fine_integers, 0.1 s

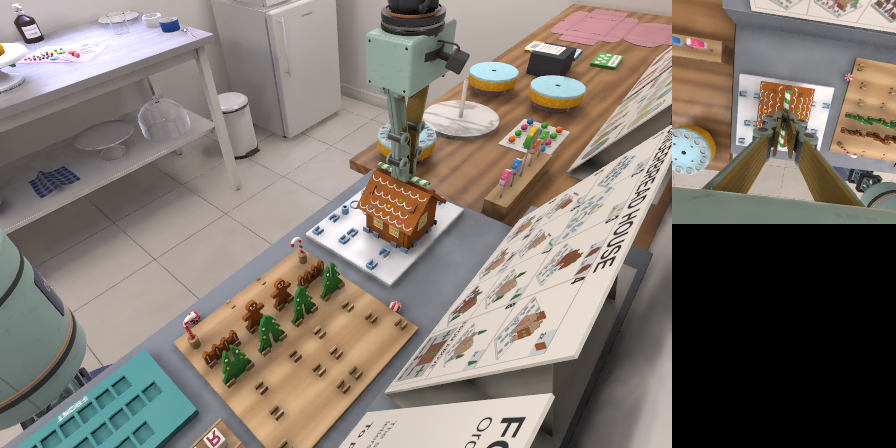R 701 -535 1065, 0 0 -100, -100 -2 0, 9. Base. Camera 178 -880 1494, 52 53 -67, 67 -74 -6
70148,-53512,106529,22399,-22000,66,940,0,0,0

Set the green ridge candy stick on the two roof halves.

70145,-53510,106082,22399,-21999,73,904,16,1,2
